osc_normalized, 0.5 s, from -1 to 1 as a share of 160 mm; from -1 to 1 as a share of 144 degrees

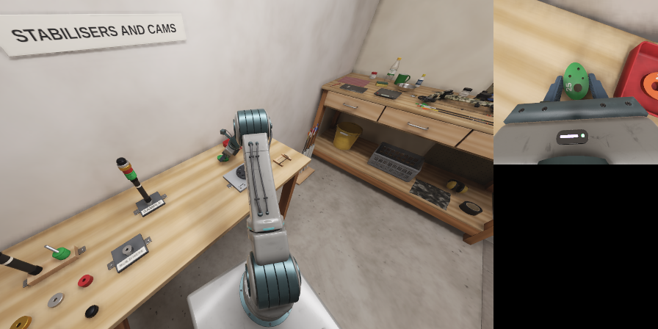R 706 -147 19, 43 38 -82, 65 -76 -1, 49. Base. Camera -4 108 645, 63 -37 -68, -51 -86 0

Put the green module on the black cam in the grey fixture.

[-0.119, -0.041, 0.302, -0.112, -0.040, 0.145, 0.28, 0.000, 0.000, 0.000]
